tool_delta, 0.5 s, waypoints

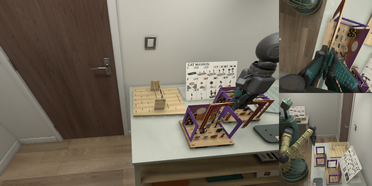R 406 353 373, 1 100 0, -8 0 100, 1. Base. Camera 671, 0 61 79, 100 0 0

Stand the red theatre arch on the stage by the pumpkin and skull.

R500500607500500499499 B500500500
